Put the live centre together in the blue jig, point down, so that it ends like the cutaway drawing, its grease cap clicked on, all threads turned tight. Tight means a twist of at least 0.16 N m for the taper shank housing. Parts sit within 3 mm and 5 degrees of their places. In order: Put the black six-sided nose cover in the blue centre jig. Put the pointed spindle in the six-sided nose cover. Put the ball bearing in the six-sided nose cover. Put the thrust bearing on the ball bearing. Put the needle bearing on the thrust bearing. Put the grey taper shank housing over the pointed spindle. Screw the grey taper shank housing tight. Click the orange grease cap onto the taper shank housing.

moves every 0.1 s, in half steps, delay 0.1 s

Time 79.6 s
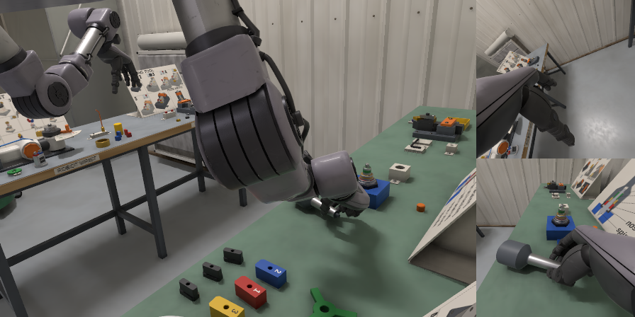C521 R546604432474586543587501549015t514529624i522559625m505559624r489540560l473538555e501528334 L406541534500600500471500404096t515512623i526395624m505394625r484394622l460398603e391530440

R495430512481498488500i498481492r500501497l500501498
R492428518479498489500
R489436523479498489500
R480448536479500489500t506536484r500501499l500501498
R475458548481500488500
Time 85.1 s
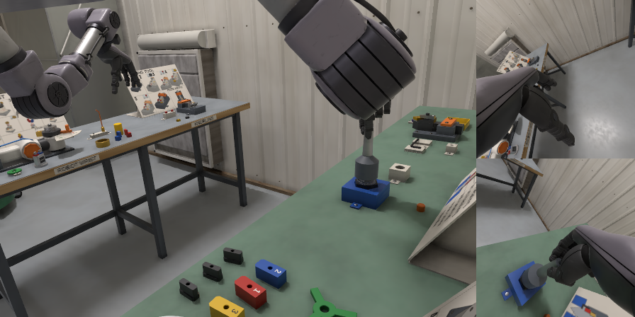C521 R573570456505600505520494598012t514531624i521557625m505559625r488543556l472540550e534517355 L406541534500600500471500404096t515512623i526395624m505394625r484394622l460398603e391530440

R502504500
R504500501495500505500
R508496500490500509500
R508494498489500507500
R503494497495500503500
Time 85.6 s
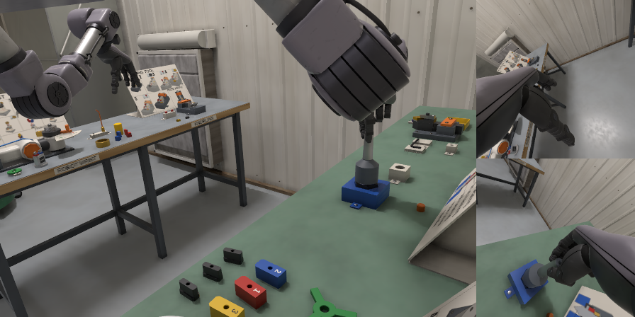C521 R574571455501600501520499598012t514531624i521557625m505559625r488543556l472540550e535518358 L406541534500600500471500404096t515512623i526395624m505394625r484394622l460398603e391530440

hold
hold
R502496500498544500500
R502496501498588500500
R497498503500610500500
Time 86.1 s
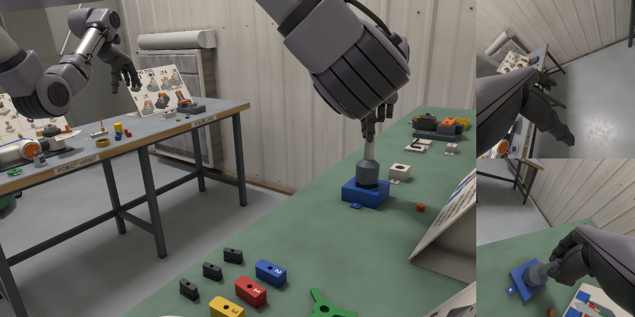C521 R574571455500600500539500592012t513530624i521556625m505559625r488543556l472540550e529522359 L407541534500600500471500404096t515512623i526395624m505394625r484394622l460398603e391530440

R499496502500612498500
R502496501500612498500
R502496501500614498500
R500496502500612500500
R500496502500614500500
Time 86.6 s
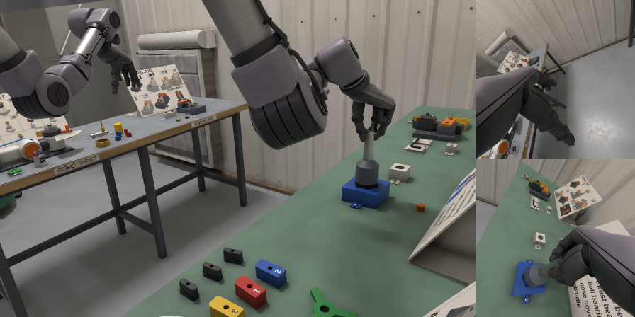C521 R574571455500600501598499518012t513530624i521556625m505559625r488543556l472540550e511533381 L406541534500600500471500404096t515512623i526395624m505394625r484394622l460398603e391530440

R500496502498612500500
R499496502498610500500
R499496504498612500500t506534484i499486494m500481490
R500496502498612500500
R500496502500612500500
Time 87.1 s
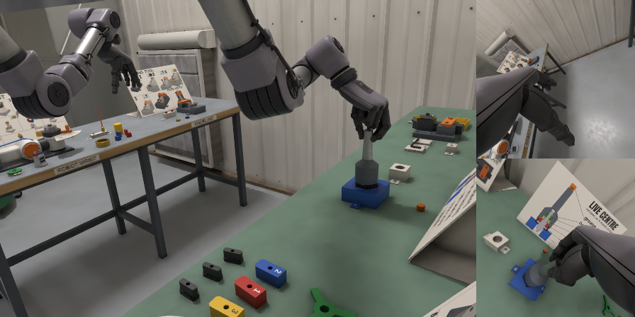C521 R575571455501600500568500427012t513531624i521556625m505559625r488543556l472540550e512524409 L406541534500600500471500404096t515512623i526395624m505394625r484394622l460398603e391530440

R500494500500604500500
R499494502500568502500
R499494502500528502500
R499494502
hold
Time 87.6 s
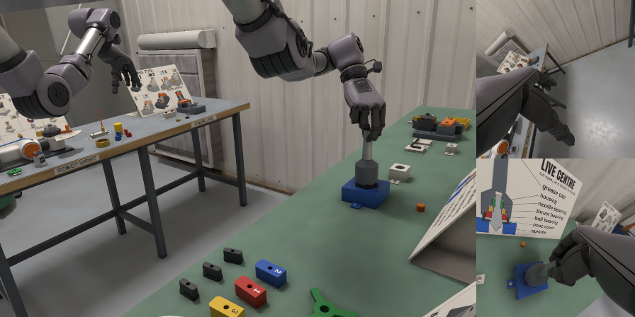C521 R575571455501600499515499401012t513531624i521556625m505559625r488543556l472540550e517514420 L406542534500600500471500404096t515512623i526395624m505394625r484394622l460398603e391530440

R501500504t505526491i499489496m500485493
Rt502510498i500496499m500495498
Rt499500500i500501500m500501500
Rt499500500
Rt500499499i500500499
